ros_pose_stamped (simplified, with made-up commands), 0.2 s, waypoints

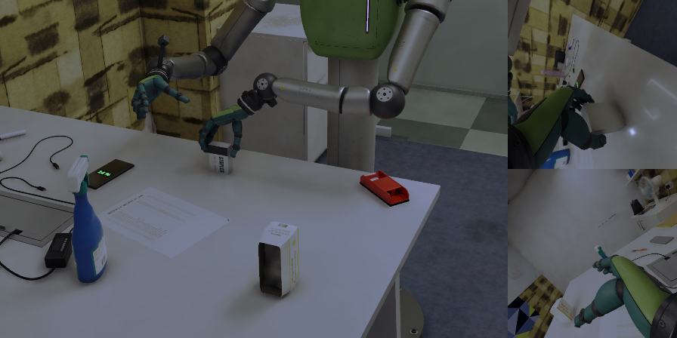R 549 -344 277, 53 83 -19, 85 -51 15, 96, tips 15 -12 123, 21 106 124, 4 106 125, -13 107 122, -28 104 102. L 365 -285 66, 53 -5 -85, 9 100 -1, 66, tips 15 -7 125, 21 -89 126, 4 -87 125, -12 -87 122, -28 -89 109. Camera 2075 488 984, -82 -33 -46, -35 94 -4
right_pose: {position: {x: 0.5487, y: -0.3439, z: 0.2773}, orientation: {x: -0.646, y: -0.421, z: -0.580, w: 0.262}}
right_gripper: {position: 0.0960}
right_thumb: {thumb_x: 0.0149, thumb_y: -0.0120, thumb_z: 0.1231}
right_index: {index_x: 0.0211, index_y: 0.1056, index_z: 0.1242}
right_middle: {middle_x: 0.0039, middle_y: 0.1063, middle_z: 0.1253}
right_ring: {ring_x: -0.0126, ring_y: 0.1067, ring_z: 0.1216}
right_little: {little_x: -0.0281, little_y: 0.1044, little_z: 0.1022}
left_pose: {position: {x: 0.3645, y: -0.2849, z: 0.0660}, orientation: {x: 0.043, y: 0.960, z: -0.015, w: 0.275}}
left_gripper: {position: 0.0662}
left_thumb: {thumb_x: 0.0152, thumb_y: -0.0069, thumb_z: 0.1247}
left_index: {index_x: 0.0210, index_y: -0.0894, index_z: 0.1257}
left_middle: {middle_x: 0.0042, middle_y: -0.0868, middle_z: 0.1254}
left_ring: {ring_x: -0.0123, ring_y: -0.0868, ring_z: 0.1215}
left_little: {little_x: -0.0278, little_y: -0.0888, little_z: 0.1089}

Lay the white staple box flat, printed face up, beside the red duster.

right_pose: {position: {x: 0.5486, y: -0.3436, z: 0.2773}, orientation: {x: -0.646, y: -0.421, z: -0.580, w: 0.262}}
left_pose: {position: {x: 0.3648, y: -0.2845, z: 0.0659}, orientation: {x: 0.040, y: 0.962, z: -0.017, w: 0.270}}
left_gripper: {position: 0.0600}
left_thumb: {thumb_x: 0.0152, thumb_y: -0.0099, thumb_z: 0.1247}
left_index: {index_x: 0.0210, index_y: -0.0869, index_z: 0.1258}
left_middle: {middle_x: 0.0042, middle_y: -0.0817, middle_z: 0.1254}
left_ring: {ring_x: -0.0123, ring_y: -0.0816, ring_z: 0.1215}
left_little: {little_x: -0.0278, little_y: -0.0834, little_z: 0.1088}
